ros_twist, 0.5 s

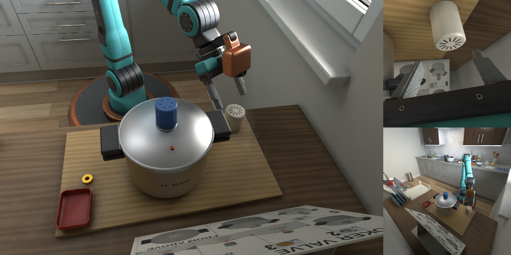R 645 124 126, 66 13 -74, -16 99 3, 81. Camera 1046 -265 614, -55 37 -75, 50 86 6

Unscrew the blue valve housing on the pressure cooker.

twist: {linear: {x: 0.018, y: -0.091, z: 0.129}, angular: {x: 0.14, y: 0.38, z: -0.56}}
gripper: {position: 0.070}
